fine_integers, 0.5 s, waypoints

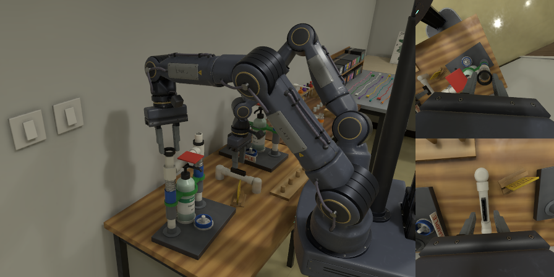R 442 -241 100, 0 0 -100, 23 97 0, 41. L 542 141 320, -13 13 -98, 70 71 0, 34. Base. Camera 106 974 791, 32 -84 -43, -93 -36 1
44246,-24071,9979,-3594,-31197,-47,4061,54174,14113,32015,-11211,-27445,-1047,3406,0,0,0

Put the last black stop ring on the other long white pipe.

44234,-24078,9976,-3594,-31191,-51,4061,54126,14247,31173,-11183,-27349,-1038,2279,4,13,4
